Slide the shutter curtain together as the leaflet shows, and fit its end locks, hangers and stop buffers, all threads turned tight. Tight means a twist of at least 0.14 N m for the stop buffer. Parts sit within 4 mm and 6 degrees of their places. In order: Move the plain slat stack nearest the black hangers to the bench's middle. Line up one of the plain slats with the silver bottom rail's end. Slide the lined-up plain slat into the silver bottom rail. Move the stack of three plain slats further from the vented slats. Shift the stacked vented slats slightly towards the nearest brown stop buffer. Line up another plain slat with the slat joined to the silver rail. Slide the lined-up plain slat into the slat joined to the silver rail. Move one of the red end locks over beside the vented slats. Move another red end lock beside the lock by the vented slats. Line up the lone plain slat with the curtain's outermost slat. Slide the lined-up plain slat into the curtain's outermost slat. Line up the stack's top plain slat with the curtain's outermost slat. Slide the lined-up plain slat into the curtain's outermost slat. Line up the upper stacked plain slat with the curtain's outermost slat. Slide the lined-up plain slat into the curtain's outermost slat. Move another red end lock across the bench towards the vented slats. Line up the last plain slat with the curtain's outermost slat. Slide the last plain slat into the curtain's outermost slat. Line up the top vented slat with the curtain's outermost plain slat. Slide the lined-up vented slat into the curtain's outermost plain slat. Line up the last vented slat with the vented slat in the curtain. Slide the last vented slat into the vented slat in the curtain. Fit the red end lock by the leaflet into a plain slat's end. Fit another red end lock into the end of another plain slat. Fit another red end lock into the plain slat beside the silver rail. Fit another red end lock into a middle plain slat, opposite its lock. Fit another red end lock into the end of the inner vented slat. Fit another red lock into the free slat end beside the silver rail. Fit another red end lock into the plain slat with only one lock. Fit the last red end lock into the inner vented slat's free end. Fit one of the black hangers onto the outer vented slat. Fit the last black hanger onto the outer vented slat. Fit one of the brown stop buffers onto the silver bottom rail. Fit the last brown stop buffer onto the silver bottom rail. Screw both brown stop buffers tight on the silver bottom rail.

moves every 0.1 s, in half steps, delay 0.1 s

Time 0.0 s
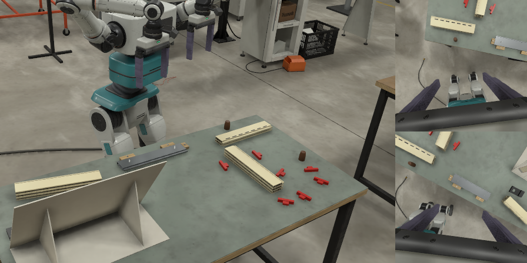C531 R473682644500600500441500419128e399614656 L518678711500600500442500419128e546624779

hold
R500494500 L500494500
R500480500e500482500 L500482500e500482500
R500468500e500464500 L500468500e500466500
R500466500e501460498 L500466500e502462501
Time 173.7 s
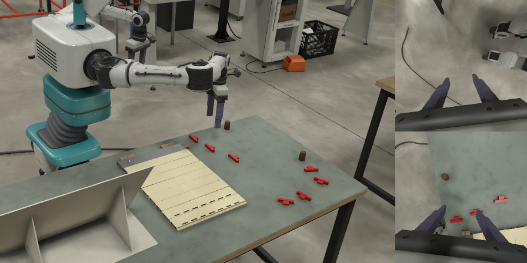C531 R534731661500600501529501404090e512651589 L444723752491599506446500416067e381655777

B448501494
B454500495
B462500496
B471500497
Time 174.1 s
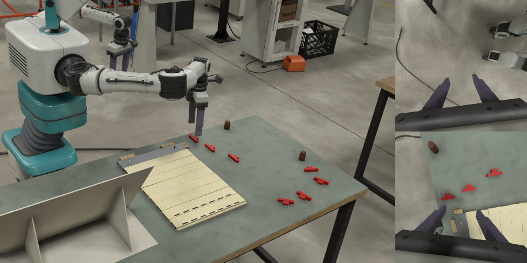C531 R514730642500600501527501404090e489651570 L426723735492599506445500417067e362655760

B481500497
B490500498
hold
hold
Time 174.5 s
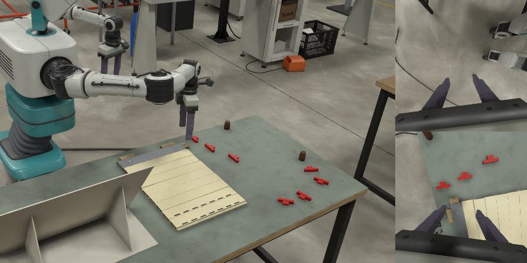C531 R508731637500600501526501403090e484651566 L421723730492599506444500417067e358655757

hold
hold
hold
R492480465500526500492
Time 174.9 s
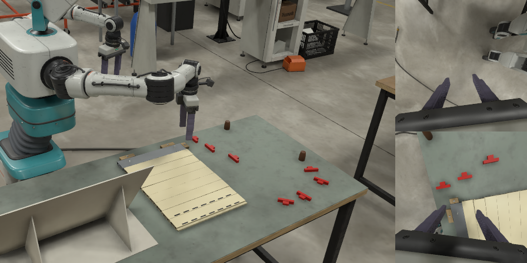C531 R508731637500600501526501403090e485651566 L421723730491599506444500417067e358655757

R484458430498554500500
R478442403500572500500
R475436392500582500500
R474434386500586502500
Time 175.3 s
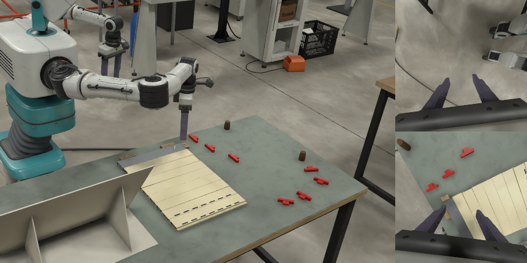C531 R505721621501600501484501401090e476651547 L421723730491599506444500417067e358655757

R474432386498586504500
R472432386498586504500
R473438392498582502500
R483458423498558502500
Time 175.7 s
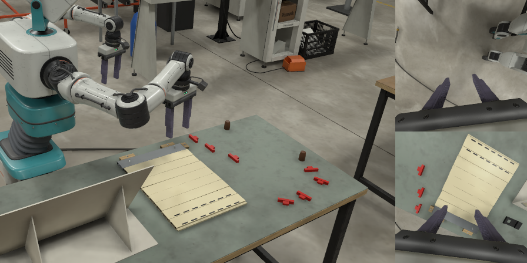C531 R499706597501600501428501431082e463658530 L421723730491599506444500417067e358655757

R491478461498530502500
R496488479498516502500
R496490481498512502500
R494490481498514502500
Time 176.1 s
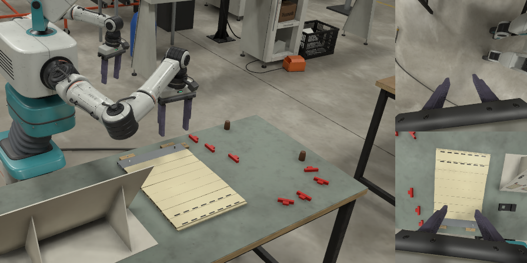C531 R497701588501600500414501450082e460660527 L421724730491599506444500417067e358655757

R494488481500514500500
R496488483500514500500
R496490481500514500500
R496490481500514500500
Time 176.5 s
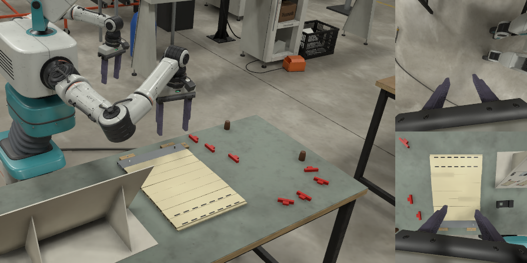C531 R496699584500600500409500459082e458661525 L421723730491599506444500417067e358655757

R496490481500512500500
R496490483500512502500
R496490481500514502500e491494493 Le500500498
R495488477498518500500
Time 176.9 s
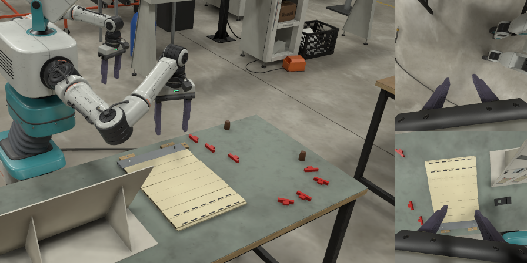C531 R495697580500600501405500468082e456662524 L421723730491599506444500417067e358655757

R493484471498522500500
R494478467500524500500
R492478465500526500500
R492478467500526500500e468470482 Le500500498
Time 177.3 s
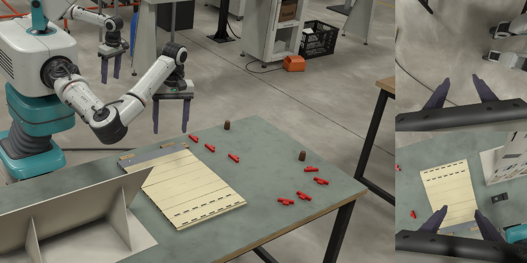C531 R494693573500600500401500485082e451659520 L421723730491599506444500417067e358655757

R492480467500526500500e466470484
R490480463500528500500e464474483
R482470433500550500500e438462476
R470458398500574500500e395432469
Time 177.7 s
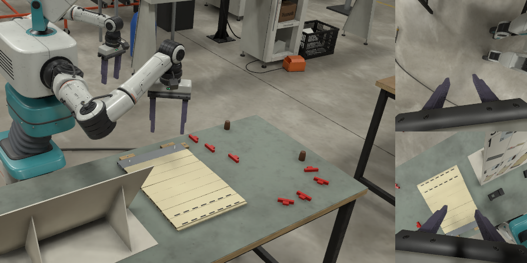C531 R491688565500600500400500508082e441652516 L421723730491599506444500417067e358655757

R458462380500582500500e364410477
R455472378500582500500e359404497
R453484377498580500500e378430509
R451494375498578500500
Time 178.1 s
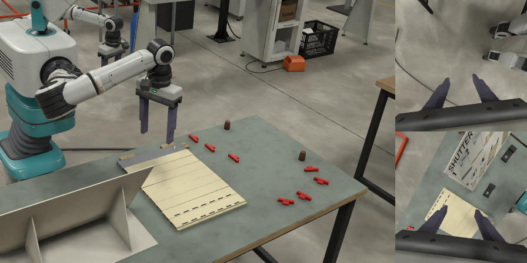C531 R483681539500600500424500564082e412634514 L421723730491599506444500417067e358655757

R449500375500578500500
R447500375500578500500
R447500377498576500500
R447502377498576502500
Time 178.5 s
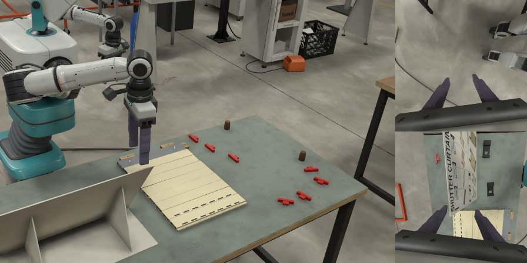C531 R471680512500600501473499596082e397632516 L421723730491599506444500417067e358655757

R447502377498578502500e477504503
R449502375498578502500e490510499
R449502375498576502500e502504498
R449502377498576502500
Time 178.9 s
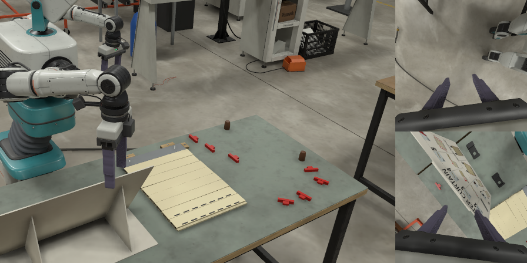C531 R460680484500600501531499595082e395632516 L421723730491599506444500417067e358655757

R448502379498576502500
R452502381498574502500
R460502400498562502500
R471502424498546502500
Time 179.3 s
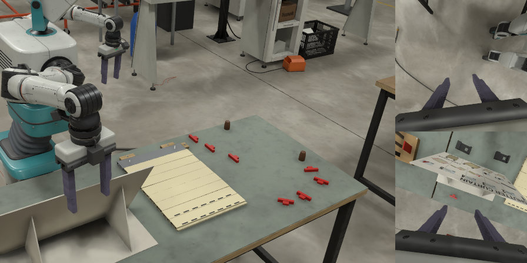C531 R449680461501600501574499568082e401632515 L421723730491599506444500417067e358655757

R485502458496524502500
hold
R502502498498500502500
hold
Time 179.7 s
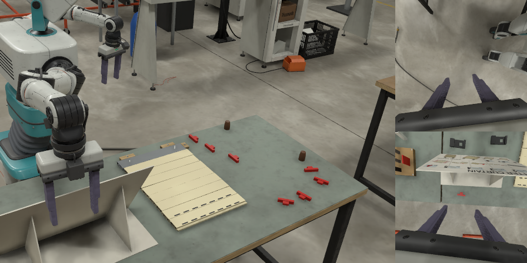C531 R445680451500600500587500550082e409633514 L421723730491599506444500417067e358655757

hold
hold
hold
hold
R502500500
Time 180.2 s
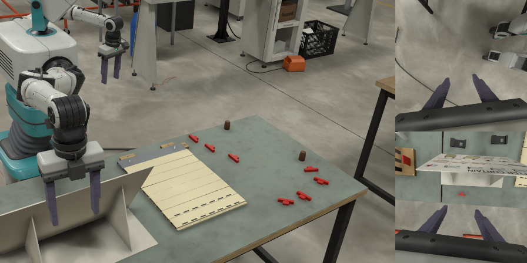C531 R446681451500600500587500550082e410633514 L421723730491599506444500417067e358655757

hold
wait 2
Re500492504
Re503480508
R500500502e505474511
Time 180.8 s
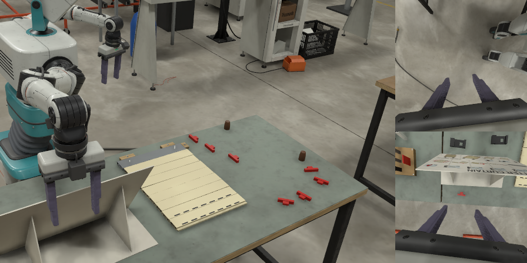C531 R446681451500600500586500550082e410631515 L421723730491599506444500417067e358655757

Re508472513
Re511474511
Re517474512
Re519476512
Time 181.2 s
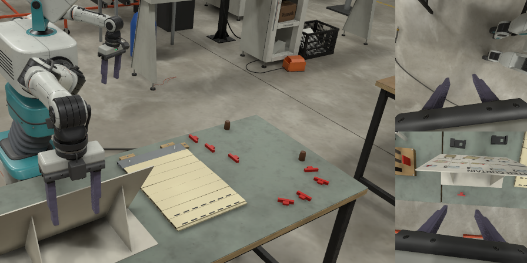C531 R446681451500600500586500550082e413625518 L421723730491599506444500417067e358655757

Re521478513
Re521480513
hold
hold
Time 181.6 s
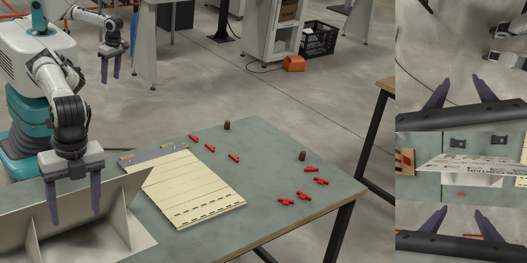C531 R446681451500600500587500550082e416621520 L421723730491599506444500417067e358655757

hold
hold
R500534500
R500570500
R500590498e487510492
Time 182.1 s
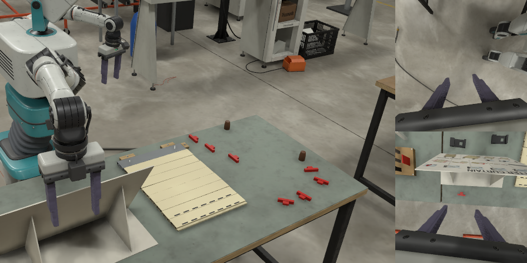C531 R446686451500600500586500550082e414622520 L421723730491599506444500417067e358655757

R500596498
R500600500
R500600500
R500600500
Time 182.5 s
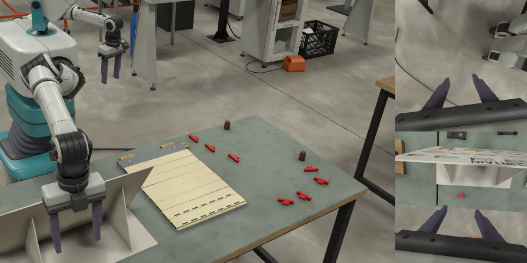C531 R446707451500600500587500550082e412627517 L421723730491599506444500417067e358655757

R500602498
R500600498
R500596500
R500580500
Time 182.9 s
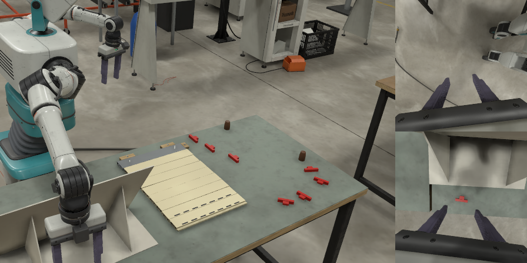C531 R446729451500600500587500550082e413637513 L421723730491599506444500417067e358655757

R500562500
R500534500
hold
hold
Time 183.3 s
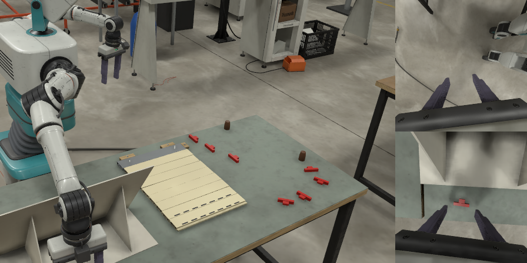C531 R446740451500600500587500550082e414641512 L421723730491599506444500417067e358655757

hold
hold
hold
R500526500
R500550500
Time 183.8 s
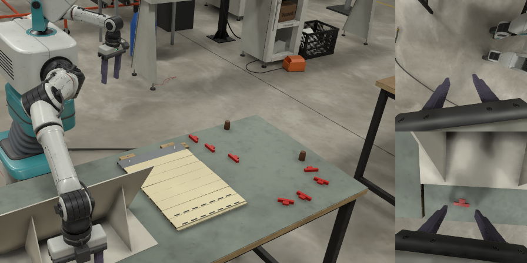C531 R446741451500600500587500550082e414643511 L421723730491599506444500417067e358655757

R502556500
R500546500
R498526500
hold
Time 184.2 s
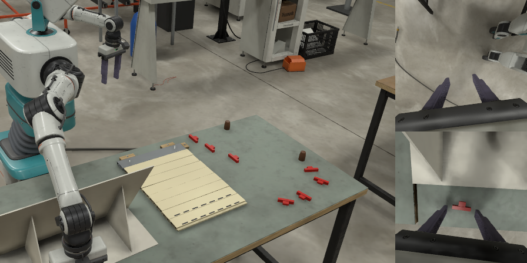C531 R446752451500600500586500550082e415649510 L421723730491599506444500417067e358655757

hold
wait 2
R502500500500500500469
hold
R500500500
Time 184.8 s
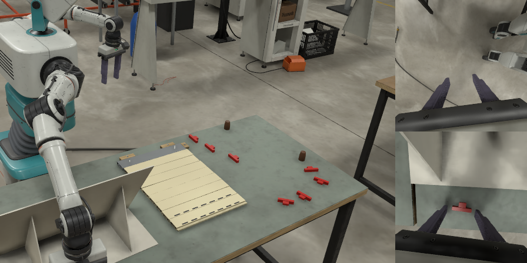C531 R446752451500600500586500550082e415649510 L421723730491599506444500417067e358655757

hold
hold
hold
R500494500
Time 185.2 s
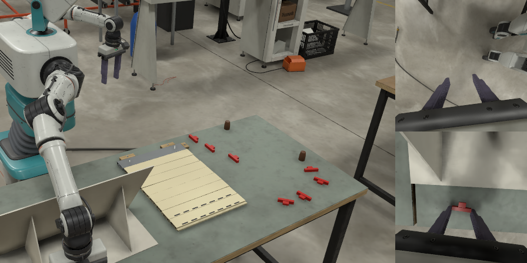C531 R446752451500600500586500550056e415649510 L421723730491599506444500417067e358655757

R500466500500500500494
R500434500
R500412500
R500402500
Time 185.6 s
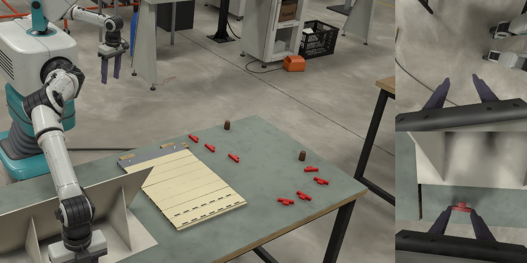C531 R446739451500600499587501550056e414640512 L421723730491599506444500417067e358655757

R500398502
R500398502
R500400500
R500400500
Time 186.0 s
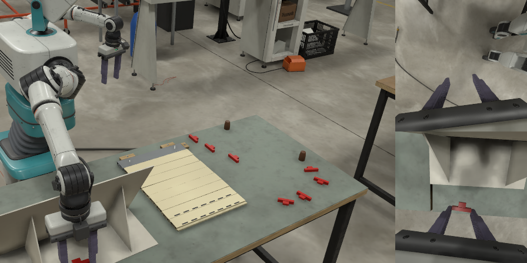C531 R446717451500600499586500550056e413629516 L421723730491599506444500417067e358655757

R500400500
R500398500
R500400500
R500404500
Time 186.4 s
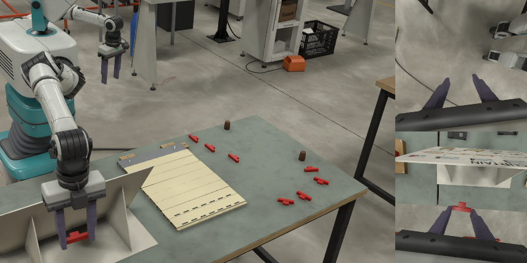C531 R446695451500600499586500550056e414622519 L421723730491599506444500417067e358655757

R500418500
R500438500
R500468500
R500490500
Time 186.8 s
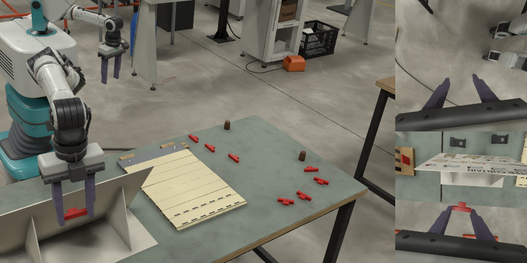C531 R446681451500600500586500550056e417621520 L421723730491599506444500417067e358655757

hold
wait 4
R500502498
hold
hold
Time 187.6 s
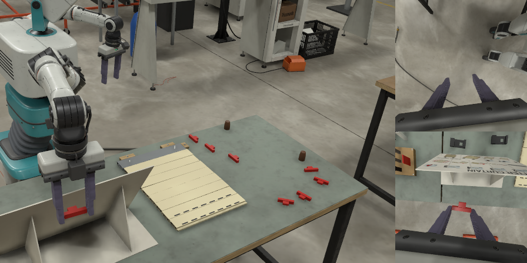C531 R446681451500600500586500550056e417621520 L421723730491599506444500417067e358655757

hold
Re495506495
Re485514490
Re479518487
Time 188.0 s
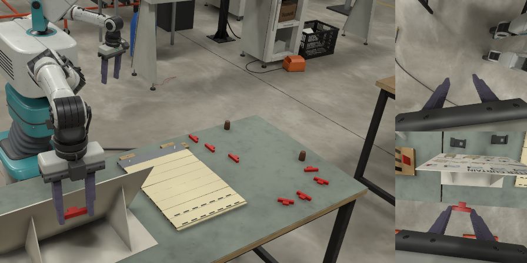C531 R446681451500600500586500550056e416623519 L421724730491599506444500417067e358655757

Re480520485
Re482524484
Re486526486
Re487526488
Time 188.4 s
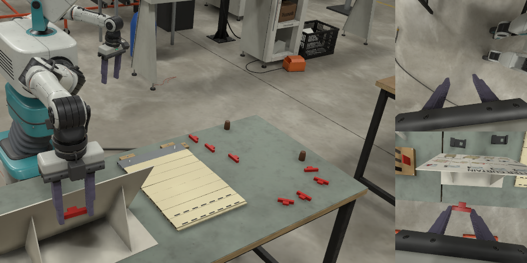C531 R446681451500600500587500550056e412626517 L421723730491599506444500417067e358655757

Re492528487
Re495528487
Re497526490
hold
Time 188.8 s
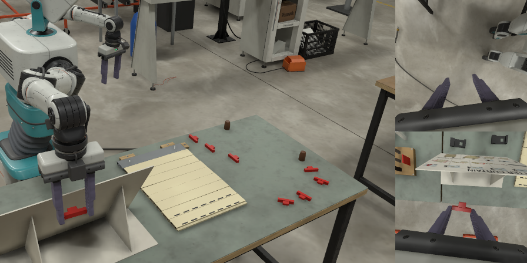C531 R446681451500600500586500550056e410632515 L421723730491599506444500417067e358655757

hold
hold
R500500500
Re502484504
Re503476508
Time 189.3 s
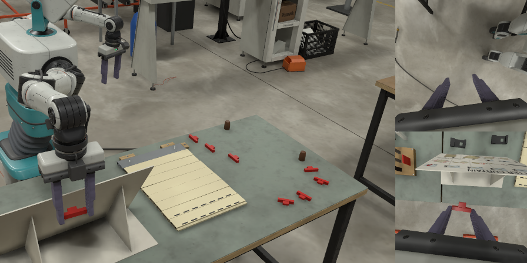C531 R446681451500600500586500550056e410633514 L421723730491599506444500417067e358655757

Re507476509
Re507478509
Re509478509
hold
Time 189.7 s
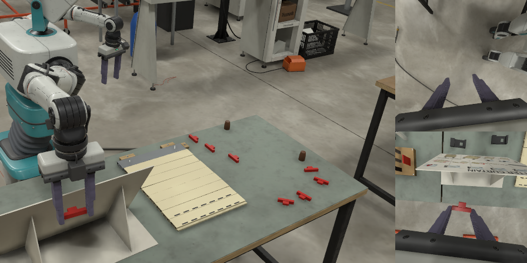C531 R446681451500600500587500550056e412628516 L421723730491599506444500417067e358655757

hold
hold
R508500535502472500500
R516498568502446500500
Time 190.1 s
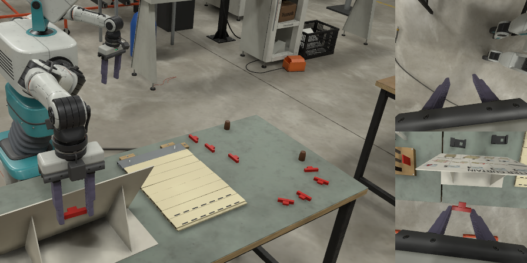C531 R446681452500600500585500552056e409626517 L421723730491599506444500417067e358655757

R515496574502444500500
R516500566504450500500e456506501
R515502558504454502500e456550481
R515500558502454502500e463568473
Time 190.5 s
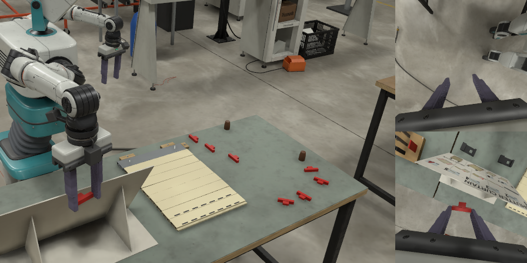C531 R450681467498600501557500582056e397627518 L421723730491599506444500417067e358655757

R520496583502434502500e471570476
R527496612502410504500e478558483
R531496627502400504500e491538489
R531498629503400504500
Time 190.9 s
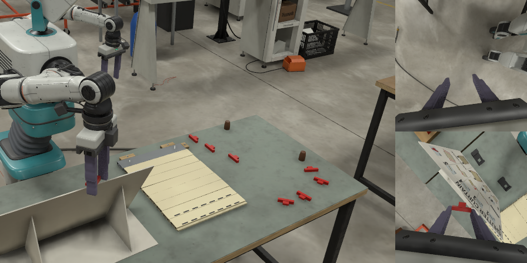C531 R454680487496600498504502600056e391639515 L421723730491599506444500417067e358655757

R531500629503398506500
R533500629501398506500
R535498629502398504500
R535498629502398504500
